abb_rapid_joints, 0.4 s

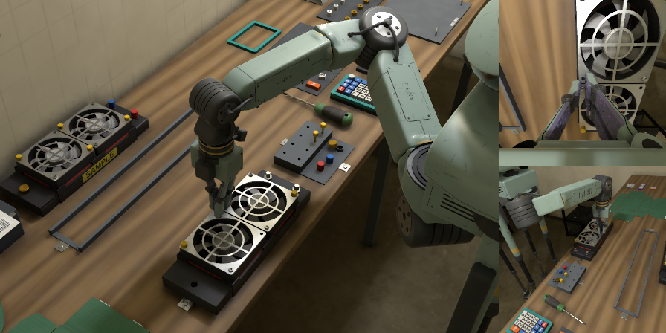R joints 47 112 -80 120 -67 87 162, 606 121 81, 0 0 -100, -100 -6 0, 8. Torso joints 575. Base. Camera 20 813 1025, 43 -59 -68, -80 -60 1
MoveAbsJ [46.7,111.6,-80.4,120.3,-66.8,86.9,161.6], vmax, fine, tool0;
g_MoveTo 7.6;
Set_torso [575.0];
Set_base [0.0,0.0,0.0];

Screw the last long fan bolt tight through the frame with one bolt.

MoveAbsJ [46.7,111.7,-80.4,120.3,-66.8,86.9,161.7], vmax, fine, tool0;
g_MoveTo 22.6;
Set_base [0.0,-0.1,0.0];
